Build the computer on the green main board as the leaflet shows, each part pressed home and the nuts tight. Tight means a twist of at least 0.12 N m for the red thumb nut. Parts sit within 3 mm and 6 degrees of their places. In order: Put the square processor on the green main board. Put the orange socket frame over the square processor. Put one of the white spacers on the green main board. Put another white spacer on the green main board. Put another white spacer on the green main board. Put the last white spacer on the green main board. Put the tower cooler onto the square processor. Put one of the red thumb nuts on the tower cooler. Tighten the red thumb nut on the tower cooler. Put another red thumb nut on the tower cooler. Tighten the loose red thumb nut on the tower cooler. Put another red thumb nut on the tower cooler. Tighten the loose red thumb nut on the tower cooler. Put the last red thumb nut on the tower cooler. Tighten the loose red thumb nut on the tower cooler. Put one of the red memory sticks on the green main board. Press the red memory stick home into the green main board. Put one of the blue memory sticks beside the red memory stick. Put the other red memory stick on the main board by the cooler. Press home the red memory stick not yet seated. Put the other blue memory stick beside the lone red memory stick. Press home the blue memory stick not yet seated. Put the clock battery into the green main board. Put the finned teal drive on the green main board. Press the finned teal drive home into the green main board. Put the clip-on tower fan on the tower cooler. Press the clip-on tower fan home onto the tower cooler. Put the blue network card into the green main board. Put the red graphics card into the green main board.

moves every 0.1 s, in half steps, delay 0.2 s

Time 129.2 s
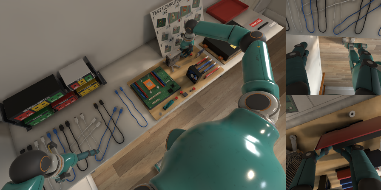C565 R564696410505600502594495534002t500490645i512509647m488508646e616622360 L432648242500600499582500558126t500575645i512426647m488426647e449569172

R500476500
R500452500
R500426500e503464499
R500400500e504456498
R497386498e499454497
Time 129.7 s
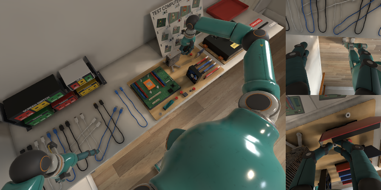C565 R564685410505600502594495534002t500490645i512509647m488508646e617617359 L432648242500600499582500558126t500575645i512426647m488426647e449569172

R485384490498500499500
R470390481
R440428460498492499500
R415466444500482500500
R403502436500480500500
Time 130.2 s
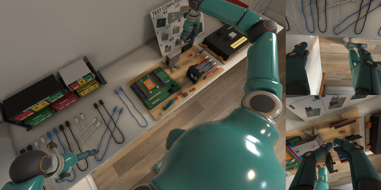C565 R557657405505600502593495537002t500490645i512509647m488508646e614607359 L432648242500600499582500558126t500575645i512426647m488426647e449569172

R401522435500484500500e446508513
R400532434500484500500e443510511
R401534432500484500500
R403534436499484502500
R403536436499484502500
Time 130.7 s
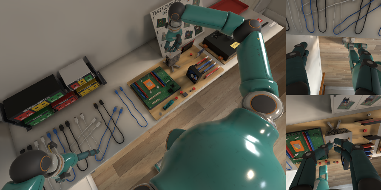C565 R531661387505600503586494551002t500490645i512509647m488508646e599609363 L432648242500600499582500558126t500575645i512426647m488426647e449569172

R403534436500484500500
R403532433500484500500e413516495
R401532435499484502500e412514489
R401534435499484502500e411518484
R407542438500486500500e412524478
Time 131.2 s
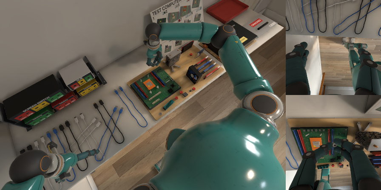C565 R505670370504600503577495564002t500490645i512509647m488508646e576615362 L432648242500600499582500558126t500575645i512426647m488426647e449569172

R417546445502486501500e419526475
R449542465e452522482
R483536489
R500522500499500502500
hold
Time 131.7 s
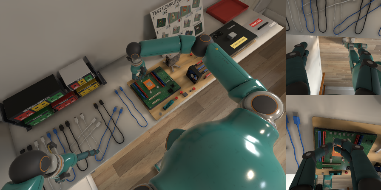C565 R488681358504600504571494571002t500490645i512509647m488508646e560621357 L432648242500600499582500558126t500575645i512426647m488426647e449569172

hold
hold
hold
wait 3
R501504503500498500500
R501506503
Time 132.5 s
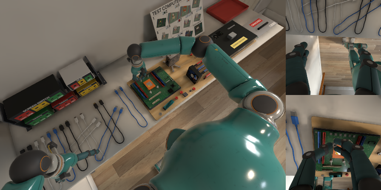C565 R488683358504600503571495571002t500490645i512509647m488508646e561621357 L432648242500600499582500558126t500575645i512426647m488426647e449569172

R501506503
R499506502
R498508499
R498510499
R500512500
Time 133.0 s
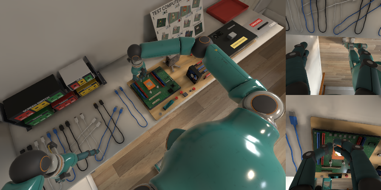C565 R488684359504600503570495571002t500490645i512509647m488508646e560622357 L432648242500600499582500558126t500575645i512426647m488426647e449569172

R502512501
R500512500
R500512500
R500512500
R500512500
